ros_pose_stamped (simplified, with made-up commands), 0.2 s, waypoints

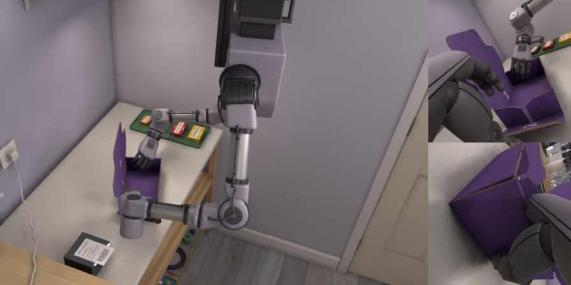R 407 -97 19, 48 16 -86, -11 99 12, 3, tips 11 40 121, 21 58 124, 5 59 124, -12 61 120, -31 63 109. L 355 247 149, 2 -48 -88, -30 83 -46, 70, tips 15 -3 124, 24 -87 125, 5 -89 125, -15 -90 122, -36 -84 110. Base. Camera 112 1337 1380, -1 -77 -64, -100 -5 7
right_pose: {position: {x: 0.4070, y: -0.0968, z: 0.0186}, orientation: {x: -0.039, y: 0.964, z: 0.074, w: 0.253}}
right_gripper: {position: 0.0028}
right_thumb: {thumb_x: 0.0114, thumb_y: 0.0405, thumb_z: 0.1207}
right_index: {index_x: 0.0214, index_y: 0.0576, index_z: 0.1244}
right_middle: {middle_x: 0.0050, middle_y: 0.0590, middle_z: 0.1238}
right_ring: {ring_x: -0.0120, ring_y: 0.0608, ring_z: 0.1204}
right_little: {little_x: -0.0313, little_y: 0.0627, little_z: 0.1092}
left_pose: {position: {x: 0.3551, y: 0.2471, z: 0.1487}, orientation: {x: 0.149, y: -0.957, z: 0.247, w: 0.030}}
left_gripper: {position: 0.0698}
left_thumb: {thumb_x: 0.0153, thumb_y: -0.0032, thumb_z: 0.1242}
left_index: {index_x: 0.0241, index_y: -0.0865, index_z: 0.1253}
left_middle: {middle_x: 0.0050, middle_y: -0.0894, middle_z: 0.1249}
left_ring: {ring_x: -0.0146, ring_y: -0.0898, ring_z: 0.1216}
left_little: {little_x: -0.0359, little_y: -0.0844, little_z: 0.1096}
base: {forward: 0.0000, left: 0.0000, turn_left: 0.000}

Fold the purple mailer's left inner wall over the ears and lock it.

right_pose: {position: {x: 0.4026, y: -0.0937, z: 0.0071}, orientation: {x: -0.040, y: 0.966, z: 0.073, w: 0.246}}
right_gripper: {position: 0.0006}
right_thumb: {thumb_x: 0.0191, thumb_y: 0.0679, thumb_z: 0.1068}
right_index: {index_x: 0.0204, index_y: 0.0396, index_z: 0.1165}
right_middle: {middle_x: 0.0050, middle_y: 0.0513, middle_z: 0.1208}
right_ring: {ring_x: -0.0123, ring_y: 0.0595, ring_z: 0.1195}
right_little: {little_x: -0.0313, little_y: 0.0615, little_z: 0.1090}
left_pose: {position: {x: 0.3552, y: 0.2727, z: 0.1279}, orientation: {x: 0.158, y: -0.952, z: 0.259, w: 0.033}}
left_gripper: {position: 0.0506}
left_thumb: {thumb_x: 0.0153, thumb_y: -0.0142, thumb_z: 0.1242}
left_index: {index_x: 0.0231, index_y: -0.0755, index_z: 0.1253}
left_middle: {middle_x: 0.0050, middle_y: -0.0784, middle_z: 0.1249}
left_ring: {ring_x: -0.0136, ring_y: -0.0798, ring_z: 0.1216}
left_little: {little_x: -0.0339, little_y: -0.0744, little_z: 0.1096}
